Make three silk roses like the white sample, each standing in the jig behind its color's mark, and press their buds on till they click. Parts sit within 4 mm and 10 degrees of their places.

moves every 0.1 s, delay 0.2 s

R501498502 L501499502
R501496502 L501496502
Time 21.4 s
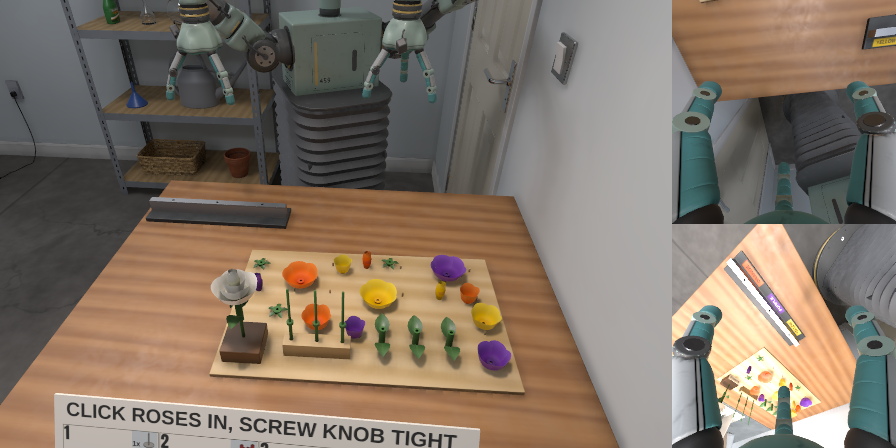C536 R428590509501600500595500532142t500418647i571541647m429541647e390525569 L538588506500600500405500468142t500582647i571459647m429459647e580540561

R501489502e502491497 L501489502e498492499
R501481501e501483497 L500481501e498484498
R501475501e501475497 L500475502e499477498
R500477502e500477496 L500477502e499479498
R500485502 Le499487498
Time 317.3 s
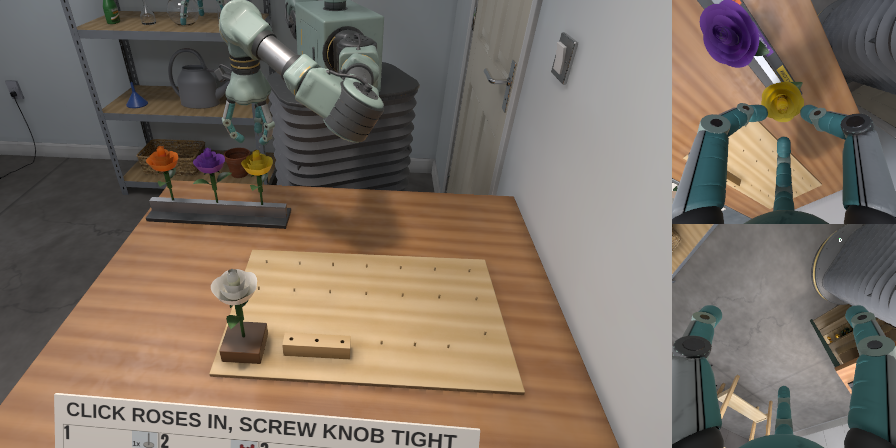C536 R390582666500600500534500406142t500418647i571541647m429541647e449517705 L455607492499600507518493598044t500530646i526485646m474485647e510580456

L515456514495500499500e499458506
L515468513e501469506
L511482509498500500500
hold
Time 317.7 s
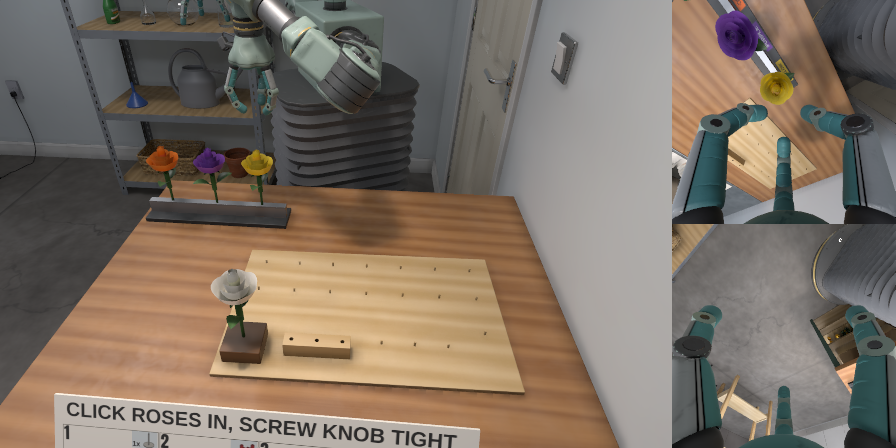C536 R390582666500600500534500406142t500418647i571541647m429541647e449517705 L458591495500600501518499598044t500530646i526485646m474485647e507567457

hold
hold
hold
hold
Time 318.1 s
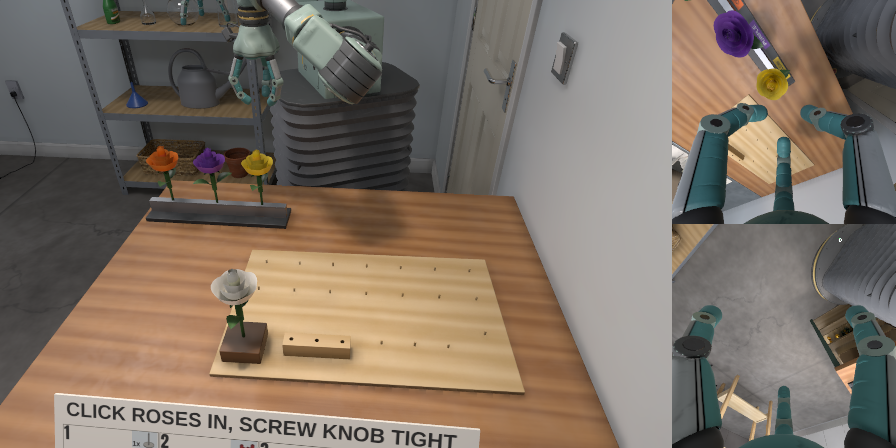C536 R390582666500600499534499406142t500418647i571541647m429541647e449517705 L460588497500600500518500598044t500530646i526485646m474485647e508563458

hold
hold
hold
hold
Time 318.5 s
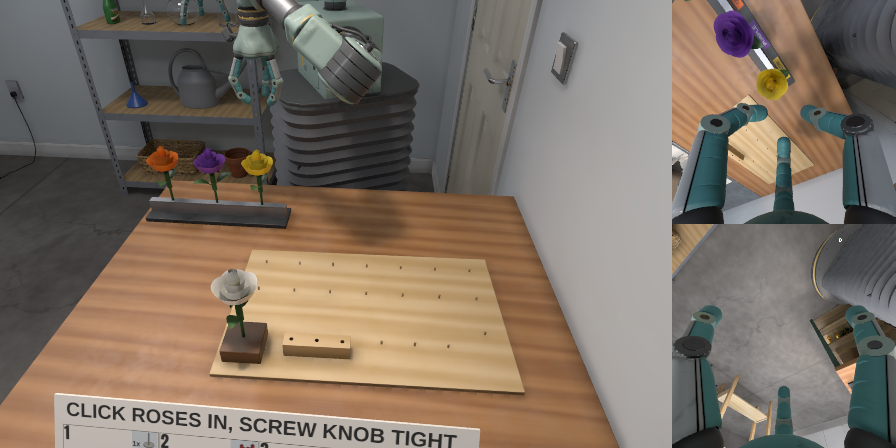C536 R390582666500600500534500406142t500418647i571541647m429541647e449517705 L460588497500600500518500598044t500530646i526485646m474485647e508563458

hold
hold
hold
hold
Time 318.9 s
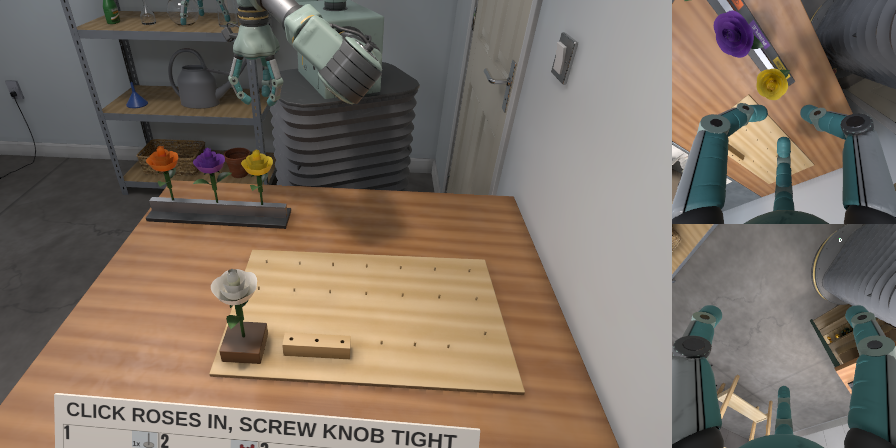C536 R390582666500600500534500406142t500418647i571541647m429541647e449517705 L460588497500600500518500598044t500530646i526485646m474485647e508563458

done
